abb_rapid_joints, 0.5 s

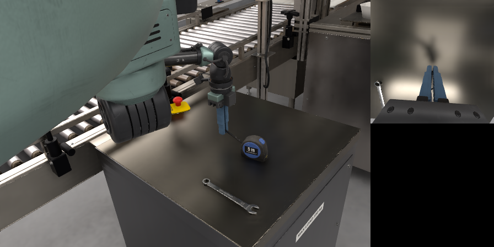R joints -72 85 98 99 -84 -83 62, 458 163 885, 0 0 -100, 100 0 0, 4. Torso joints 574. Camera -175 -388 1420, 56 65 -51, 71 -70 -10
MoveAbsJ [-72.2,85.3,97.5,99.4,-84.0,-83.1,62.2], vmax, fine, tool0;
g_MoveTo 3.8;
Set_torso [574.3];

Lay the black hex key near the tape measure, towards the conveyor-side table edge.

MoveAbsJ [-74.1,82.0,101.0,100.5,-80.0,-80.6,61.9], vmax, fine, tool0;
g_MoveTo 29.8;
